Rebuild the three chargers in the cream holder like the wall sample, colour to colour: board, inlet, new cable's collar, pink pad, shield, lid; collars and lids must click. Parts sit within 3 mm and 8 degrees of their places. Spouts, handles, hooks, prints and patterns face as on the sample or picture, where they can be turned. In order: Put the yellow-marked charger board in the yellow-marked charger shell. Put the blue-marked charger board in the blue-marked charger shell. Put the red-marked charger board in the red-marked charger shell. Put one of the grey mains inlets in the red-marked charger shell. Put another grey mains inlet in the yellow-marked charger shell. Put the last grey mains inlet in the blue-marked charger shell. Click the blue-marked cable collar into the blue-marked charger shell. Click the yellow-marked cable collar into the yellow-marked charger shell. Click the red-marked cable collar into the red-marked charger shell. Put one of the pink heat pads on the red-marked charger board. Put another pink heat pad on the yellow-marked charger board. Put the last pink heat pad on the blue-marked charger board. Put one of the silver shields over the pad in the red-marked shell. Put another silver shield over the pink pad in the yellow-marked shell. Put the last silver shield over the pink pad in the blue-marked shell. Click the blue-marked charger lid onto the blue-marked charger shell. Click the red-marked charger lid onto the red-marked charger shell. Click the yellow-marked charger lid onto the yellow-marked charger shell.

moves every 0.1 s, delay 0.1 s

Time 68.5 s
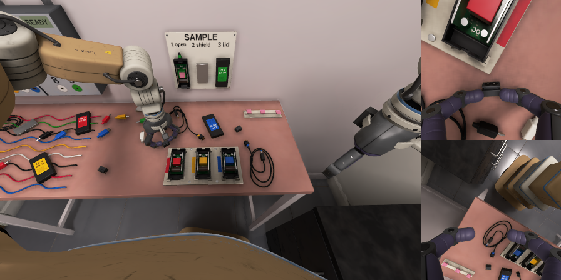C554 R569581291500600500415500448043t500470631i500529631e614496264 L458631340500600500416500446020t500519630i500483630e418534315 E509554

L500489499
L501480494500502500500
L504470486500506500500t500496499i500506498e497478497
L510468474500511500500t500495498i500507497
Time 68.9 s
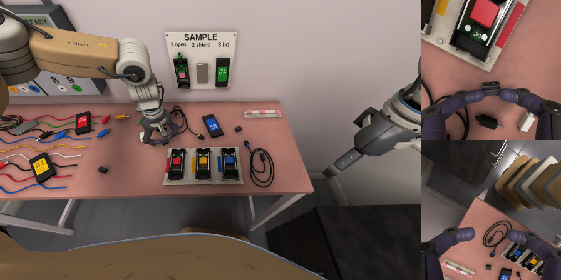C554 R569581291500600500415500448043t500470631i500529631e614496264 L459625338500600500414500448020t500519630i500483630e417531315 E509554

L515476461500517500500i500508497
L519486452500522500500t500494497
L521495449499525501500
R500499499 L520504452499523501500
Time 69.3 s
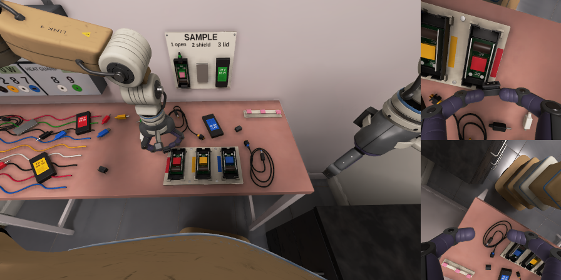C554 R569581292500600500415500448043t500470631i500529631e614496264 L466616322500600501404501473019t500519630i500483630e417523314 E509554

L518511456499518500500
L513514467499511500500e521509504
L506514481499506500500
L502510492
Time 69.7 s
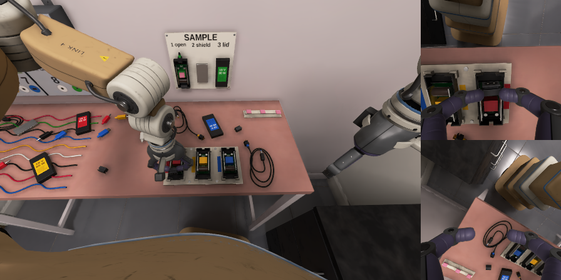C554 R569581292500600500415500448043t500470631i500529631e614496265 L472621306499600501400499496019t500519630i500483630e426525315 E509554

L500504497
hold
L499499499
hold
hold
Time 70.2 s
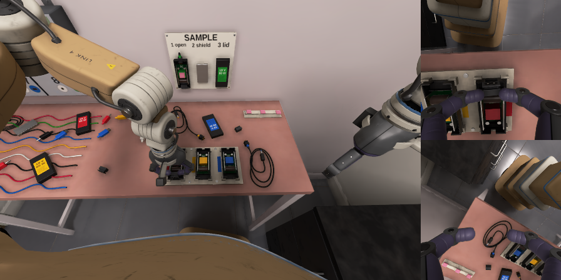C554 R569581292500600500415500448043t500470631i500529631e614496265 L473624305500600500400500497019t500519630i500483630e428528316 E509554

L500500499499500504500
L500501499498500509500
L501501499498500507500
L500501499
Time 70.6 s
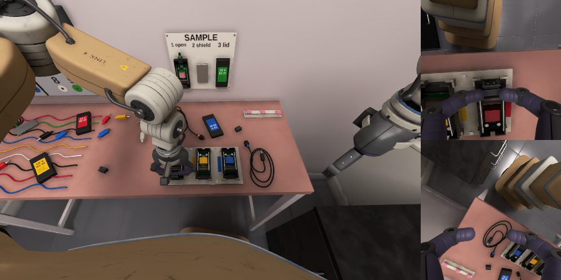C554 R569581292500600500415500448043t500470631i500529631e614496265 L473624305492600498400492497019t500519630i500483630e433528316 E509554

L499501499
L498501499
hold
hold
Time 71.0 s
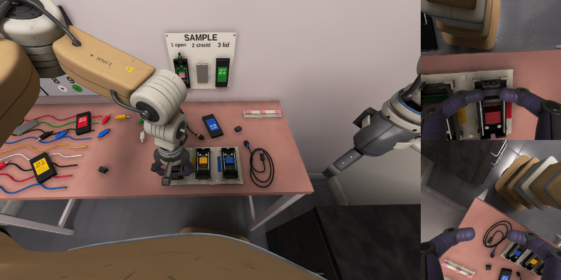C554 R569581292500600500415500448043t500470631i500529631e614496265 L473625305491600497400491497019t500519630i500483630e434528316 E509554

L500499499
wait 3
L499499499500500501500
hold
L499500499
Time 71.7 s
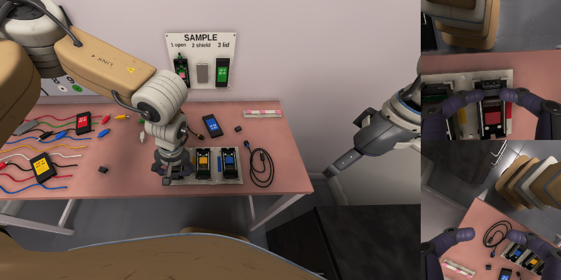C554 R569581292500600500415500448043t500470631i500529631e614496265 L473625305490600497401490497019t500519630i500483630e435528316 E509554

L499502499
hold
hold
hold
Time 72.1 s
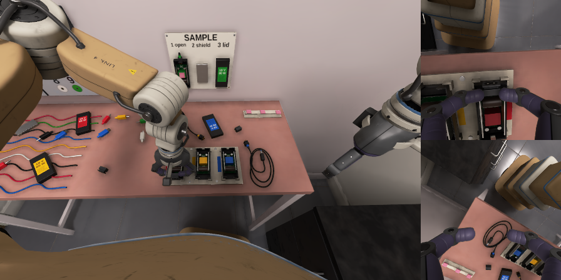C554 R569581292500600500415500448043t500470631i500529631e614496265 L473626305490599497401490497019t500519630i500483630e435529316 E509554

L499501498501500500500
L499503498502500500500
L499502498502500501500
L500501499t500496498i500507497
Lt500499499i500502499
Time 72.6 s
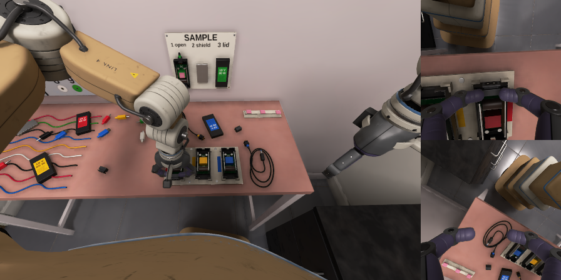C554 R569581292500600500415500448043t500470631i500529631e614496265 L473627305490599499401490497019t500519630i500483630e436530316 E509554

L499500499t500501500i500499500
Lt500503500i500496500
Lt500505500i500494500
Lt500504500i500494501
